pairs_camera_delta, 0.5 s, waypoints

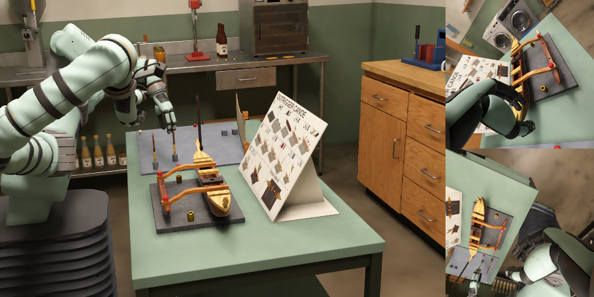R -175 -90 1051, 17 -18 97, -22 95 22, 20, tips 13 23 105, 20 56 106, 5 56 105. L -184 -67 1631, 8 91 41, -63 -27 73, 27, tips 12 -19 104, 20 -60 106, 6 -59 105. Base. Camera 626, -5 -95 -32

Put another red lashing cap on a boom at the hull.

R: position x=+0 y=+0 z=+0 grip=-1 thumb thumb_x=+0 thumb_y=+1 thumb_z=+0 index index_x=+0 index_y=+0 index_z=+0 middle middle_x=+0 middle_y=+0 middle_z=+1 | L: position x=+18 y=-67 z=+182 rotation rx=-3.2 ry=-26.4 rz=-10.8 grip=+1 thumb thumb_x=+0 thumb_y=+0 thumb_z=+0 index index_x=+0 index_y=+0 index_z=+0 middle middle_x=+0 middle_y=+0 middle_z=+0 | base forward=+0 left=+0 turn_left=+0.0
